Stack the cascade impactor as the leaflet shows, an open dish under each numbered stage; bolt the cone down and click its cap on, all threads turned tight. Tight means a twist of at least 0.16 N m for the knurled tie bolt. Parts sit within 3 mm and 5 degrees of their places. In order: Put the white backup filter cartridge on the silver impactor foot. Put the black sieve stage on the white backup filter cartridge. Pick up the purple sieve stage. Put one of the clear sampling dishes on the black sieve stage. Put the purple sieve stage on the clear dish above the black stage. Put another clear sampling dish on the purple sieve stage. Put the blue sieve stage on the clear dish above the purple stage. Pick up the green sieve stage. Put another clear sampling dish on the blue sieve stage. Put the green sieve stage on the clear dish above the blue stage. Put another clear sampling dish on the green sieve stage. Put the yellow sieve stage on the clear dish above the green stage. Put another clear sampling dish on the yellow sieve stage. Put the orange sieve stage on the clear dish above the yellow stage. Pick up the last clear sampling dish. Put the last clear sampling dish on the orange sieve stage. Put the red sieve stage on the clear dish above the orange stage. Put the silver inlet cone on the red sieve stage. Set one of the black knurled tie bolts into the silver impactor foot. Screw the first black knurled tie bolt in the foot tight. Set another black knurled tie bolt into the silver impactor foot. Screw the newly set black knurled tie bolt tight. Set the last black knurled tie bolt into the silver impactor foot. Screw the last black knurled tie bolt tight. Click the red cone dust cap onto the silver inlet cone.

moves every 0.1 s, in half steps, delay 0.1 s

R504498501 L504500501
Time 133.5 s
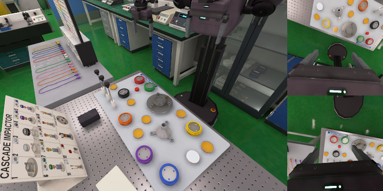C544 R494578462500600500576500435110e508497536 L553559386500600500424500565110e628487410

B502501498
B508503494
B517505489
B525507484
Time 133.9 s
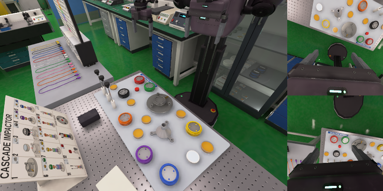C544 R494578462500600500575500434110e507497536 L552559386500600500425500566110e626487409

B532509479
B538511475
B543512472
B545513469
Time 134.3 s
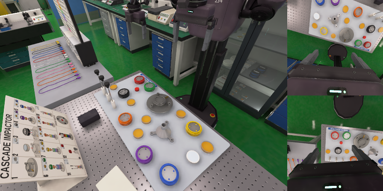C544 R484578456500600500571500429110e504497529 L537560375500600500429500571110e614488396

L505496503 B547513468
B547513468
B546513469
B543512471
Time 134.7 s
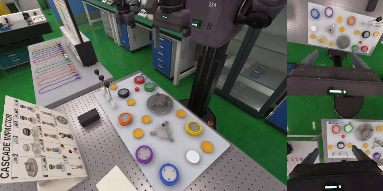C544 R471578450500600500564500423110e498497521 L516559365500600500436500577110e596487377

B539511474
B533509478
B526508482
B519506487
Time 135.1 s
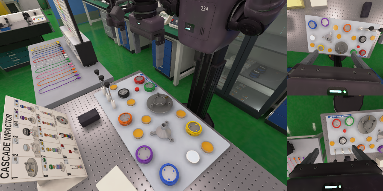C544 R460578445500600500558500418110e492497515 L498560357500600500442500582110e578487363

B511503492
hold
hold
hold
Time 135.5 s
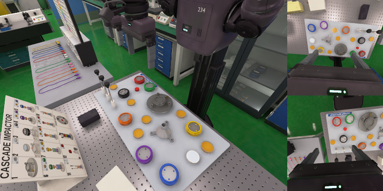C544 R458578445500600500556500417110e491497513 L494559356500600500444500583110e573487359

hold
hold
hold
R502498500
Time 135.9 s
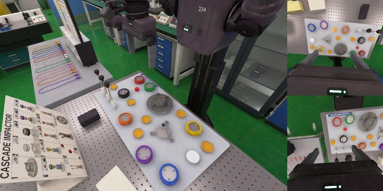C544 R458578445500600500556500417110e490497513 L494560356500600500444500583110e572487359

R503496505
R502496511498502500500
R498496516
R495498521498502500500e508498510
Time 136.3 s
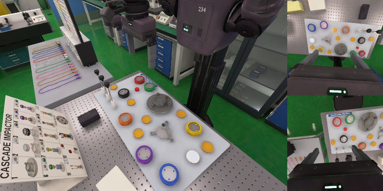C544 R457578446501600499555499417110e491497514 L494559356500600500444500583110e572487359

R492498525496502499500e511498515
R493498529495502497500e510502519
R492498533495504497500e511504523
R493498537495504497500e512506526
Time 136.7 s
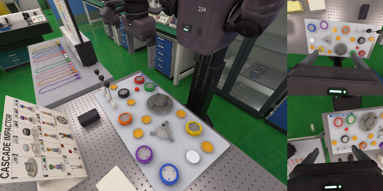C544 R455578452503600496554495416110e493498518 L494560356500600500444500583110e572487359

R494502540493504496500e515510530
R496504540491502496500e516514535
R498506543489502493500e516516537
R502510542487502493500e516518537
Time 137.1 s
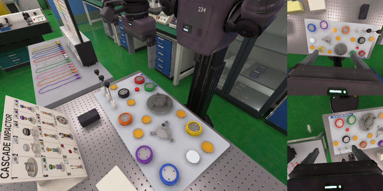C544 R453579461506599489552488415110e497500526 L494559356500600500444500583110e572487359

R505516538485500492500e517524539
R510520535482498491500e515530539
R513522532480498489500e515532539 L504498499
R519526525480496489500e510538535
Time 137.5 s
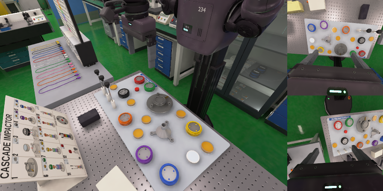C544 R454583470513596476551473418110e501506536 L494559356500600500444500583110e572487359

R523530516478492490500e508544535
R527534507476490490500e507548532
R532536497474488489500e503552530
R536536488472486489500e498556524
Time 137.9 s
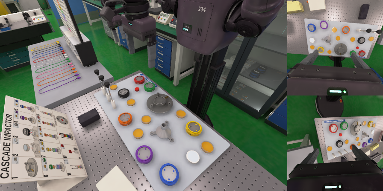C544 R458590472523589461552455428110e504516545 L494559356500600500444500583110e572487359

R538536478470484489500e493562521
R535534465469480492500e486572517
R528530453467478498500e478574507
R520524443471478501500e468574496
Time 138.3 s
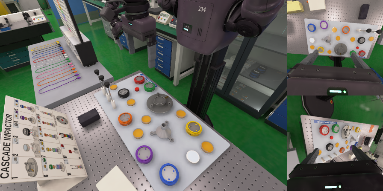C544 R465598466535576445558436449110e504529550 L494559356500600500444500583110e572487359

R514520435474476506500e459572484
R516518428475474508500e454568477
R518512424477472511500e452562468
R521510423478470513500e448550459 Le491502502
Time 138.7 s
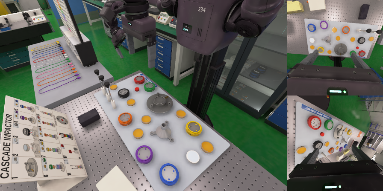C544 R468603452543566438568431474110e496544547 L494559356500600500444500583110e572487359

R523506421482466514500e445538447
R524502417483462519500e439526438
R525502424487462519500e442512434
R525502432490464522500e448500436
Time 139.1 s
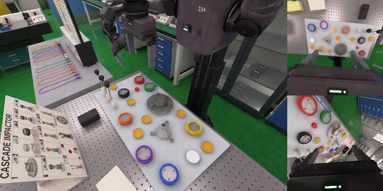C544 R473604435552563442578438503110e485552537 L494559356500600500444500583110e572487359

R525500438494464525500e454492433
R521498447496464526500e457478432
R515500454498464526500e459466430
R509500463501466529500e467458434
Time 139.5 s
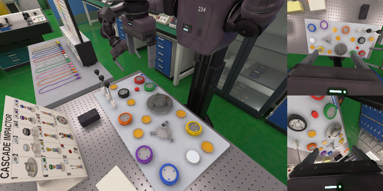C544 R477605422554570454584454529110e474550523 L494559356500600500444500583110e572487359

R503500470503466530500e470456435
R497498477505468530500e478452437
R490498483507470531500e485442443
R484494490507474531500e493444443
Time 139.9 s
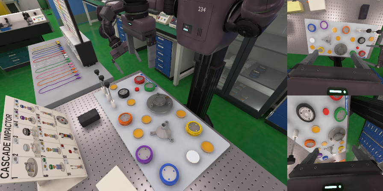C544 R476605416547583470582471549110e469540510 L494559356500600500444500583110e572487359

R477492494509476531500e498442448
R474490498509478529500e504442451
R471486501509480529500e508444457
R468484505510482527500e512446460
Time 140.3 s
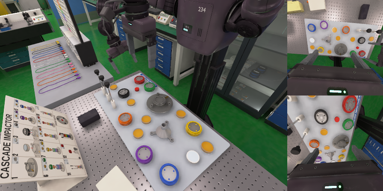C544 R470603415532593483577486562110e468528500 L494559356500600500444500583110e572487359

R465482508510484525500e513450462
R465482508510486525500e514456466
R467480508509488523500e515460471
R471480509508490518500e514464475
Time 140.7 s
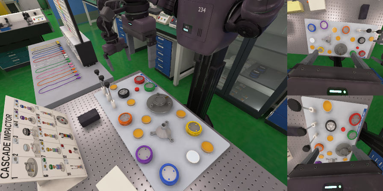C544 R462600416515599493571495571110e471517493 L494559356500600500444500583110e572487359

R475480510508492516500e513468479
R477482509507494514500e513474481
R482486506505496512500e510482484
R488488505504498509500e507488487
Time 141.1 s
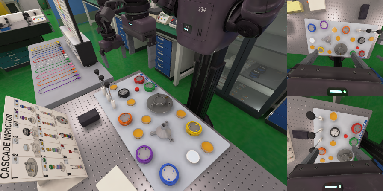C544 R456596418504600498567499574110e475509490 L494559356500600500444500583110e572487359

R495492505502498507500e504492491
R499496504e502496492
hold
hold
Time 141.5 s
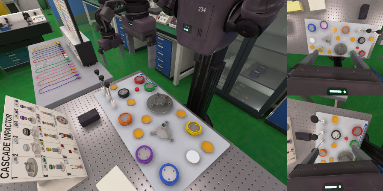C544 R454595419500600500566500575110e476507489 L494559356500600500444500583110e572487359

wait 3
R506498501
hold
hold
R504498501
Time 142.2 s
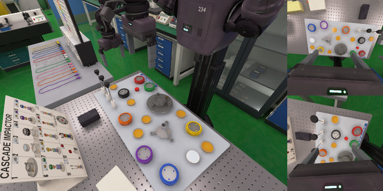C544 R455595419500600500566500575110e476507489 L494559356500600500444500583110e572487359

hold
R504498501500500500481 L504500499500502500460
R503504503 L512500495500508500460
R505518503 L520508486500518500460
R507550506 L533536473500526500500
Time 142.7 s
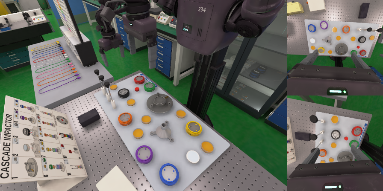C544 R455596419500600500566500575097e476507489 L495560355500600500448500585110e573487359

R505580505 L544564463500532500461
R504596501 L547580458500536500500
R504598499e473558483 L548582456500536500500e531534442
R504598501e475564486 L549578458500534502500e527544439
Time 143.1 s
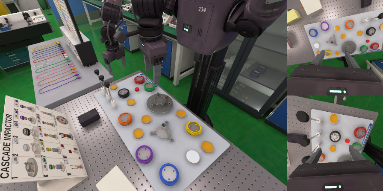C544 R456614420500600500566500575091e472515488 L504574347501600500471500596068e580490349

R501596502e475572486 L549578460500536500500e526546443
R501594502e480568483 L549578460500536500500e523548448
R501590502e487556478 L549578460500536500500e524552450
R502578500e491544477 L549578460500536500500e526560453
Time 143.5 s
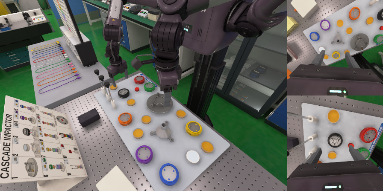C544 R456635420500600500566499575091e467529485 L514592338500600500498500600068e587500336

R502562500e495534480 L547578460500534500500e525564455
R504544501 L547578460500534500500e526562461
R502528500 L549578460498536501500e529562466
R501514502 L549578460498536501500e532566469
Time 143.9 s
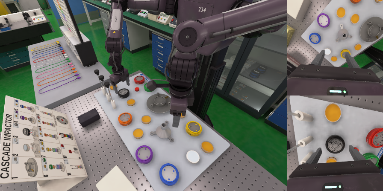C544 R456648420500600500566500575091e465537482 L524609329500600500525500597068e594513326

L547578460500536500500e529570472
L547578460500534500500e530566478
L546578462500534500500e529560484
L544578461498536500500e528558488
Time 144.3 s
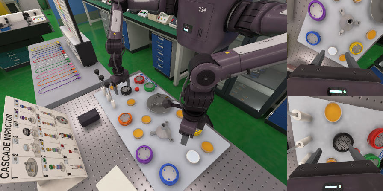C544 R456649420500600500566500575091e465538481 L535627319500600501550500587068e603528320

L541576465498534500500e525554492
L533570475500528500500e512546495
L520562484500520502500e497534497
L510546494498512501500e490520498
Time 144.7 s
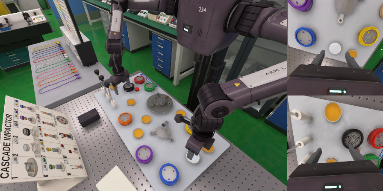C544 R456649420500600500566500575091e465538482 L542644312500600501568499573068e608540319

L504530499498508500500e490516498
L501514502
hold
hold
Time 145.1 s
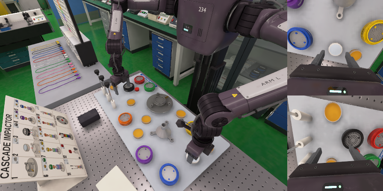C544 R456649420500600500566500575091e465538481 L543650312500600500572500569068e608544318

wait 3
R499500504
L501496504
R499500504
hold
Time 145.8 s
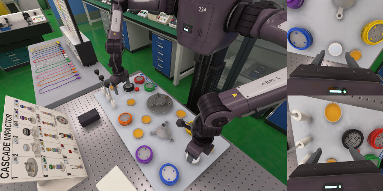C544 R456649420500600500566500575091e465538482 L543650312500600500572500570068e608543318

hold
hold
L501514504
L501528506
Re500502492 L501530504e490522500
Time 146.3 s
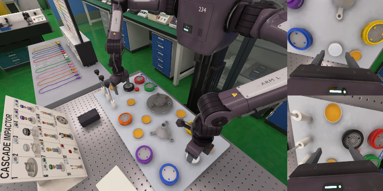C544 R456649420500600500566500575091e465538482 L543651312500600500572500570068e607544318

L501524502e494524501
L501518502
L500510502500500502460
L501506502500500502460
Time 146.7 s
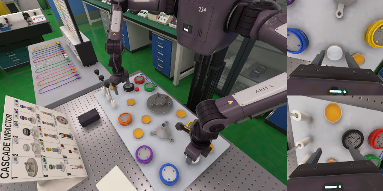C544 R456649420500600500566500575091e465538482 L543657312500600500572500570068e606548318

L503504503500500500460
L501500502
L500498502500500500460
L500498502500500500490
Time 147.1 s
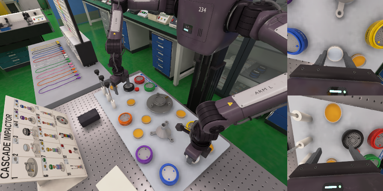C544 R456649420500600500566500575091e465538482 L543658312500600500572500569054e606548318

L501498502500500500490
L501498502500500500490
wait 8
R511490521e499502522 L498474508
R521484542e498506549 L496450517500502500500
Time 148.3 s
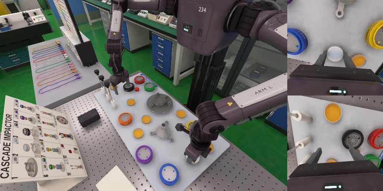C544 R456649420500600500566500575091e465538482 L543658312500600500572500570053e606548318

R527492558 L486448548
R530506565 L475460578500502500500
R524510553e503516546 L465474592500504500500e455490497
R516508535e502522533 L465484594e447490499
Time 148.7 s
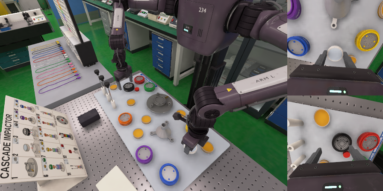C544 R461648431500600500566500575091e465539494 L540649322499600500573500569053e607546318

R508504516e501514515 L464486596500502500500
Re500506502 L466486597500504500500
L469486595
R503498503 L469486595500502500500
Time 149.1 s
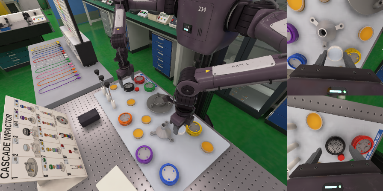C544 R463649435500600500566500575091e466542499 L532645343500600500574500567053e594544319

L466486597500502500500
L466486599502504500500
L466486597502504500500
L467486595e414498539
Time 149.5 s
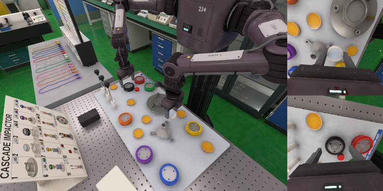C544 R463649436500600500566500575091e466542499 L524643364500600500576500565053e578545322

L469486595500502500500e410482548
L470488589500504500500e417476552
L473490578e433488547
L479496563
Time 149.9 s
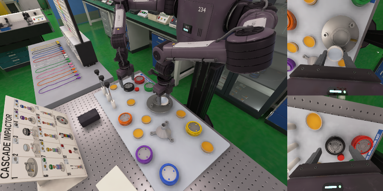C544 R463649436500600500566500575091e466542499 L517640384500600500577500564053e560542332

L489508536
L498518516
R502498499 L501518502
L502514499
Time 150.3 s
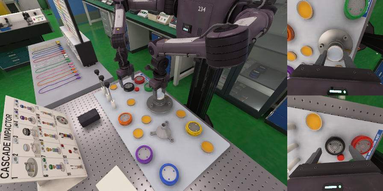C544 R463649436500600500566500575091e466542499 L513641394500600500577500563053e552544338

L502510500
L502508500
L502506500
hold
